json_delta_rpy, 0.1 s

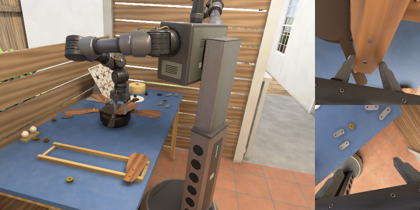R 383 -449 1075, 0 0 -100, 0 -100 0, 110. L 345 237 908, 0 1 -100, -96 -27 0, 53. Base. Camera -540 973 1436, 59 -71 -39, -75 -65 6

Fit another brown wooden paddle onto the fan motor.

{"left": {"position": {"x": 10.8, "y": -23.0, "z": -0.3}, "rotation": {"roll": 0.0, "pitch": -0.1, "yaw": -0.6}, "grip": 0.39}}
